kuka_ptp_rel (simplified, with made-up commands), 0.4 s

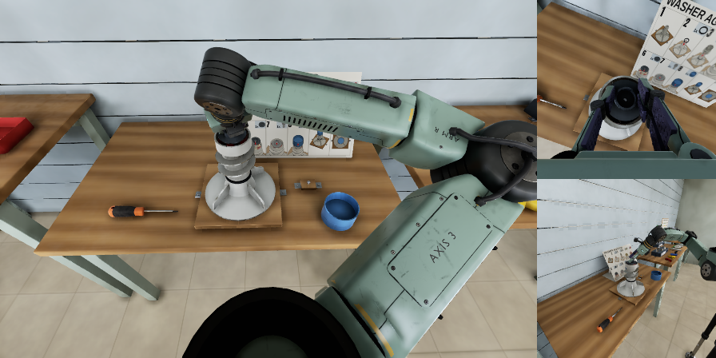R joints 57 104 -67 132 77 -80 -125, 697 111 277, 65 15 -74, 38 -91 15, 36. Torso joints 602. Base. Head 2 49. Camera 234 2 609, 66 2 -75, 3 -100 0

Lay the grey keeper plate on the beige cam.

PTP_REL {A1 -0.03, A2 -0.16, A3 -0.69, A4 0.23, A5 -0.63, A6 0.34, A7 0.29}
GRIP(26.6)
